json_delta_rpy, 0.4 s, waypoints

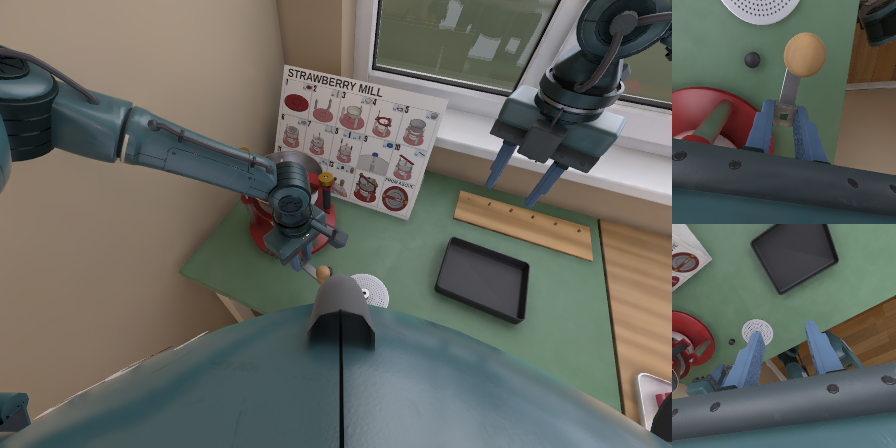R 397 -243 322, -1 -1 -100, -66 -75 1, 45. L 409 76 95, -1 1 -100, -77 64 1, 22. Base. Head 1 53. Camera 104 1 617, 61 1 -79, 1 -100 0

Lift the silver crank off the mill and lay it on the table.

{"right": {"position": {"x": 0.1, "y": -0.1, "z": 0.2}}, "left": {"position": {"x": -4.2, "y": 3.0, "z": -69.5}, "rotation": {"roll": -0.4, "pitch": -0.1, "yaw": -11.2}, "grip": 0.09}, "base": {"forward": -0.1, "left": 0.0, "turn_left": 0.0}, "head": {"pan": 0.0, "tilt": -0.1}}
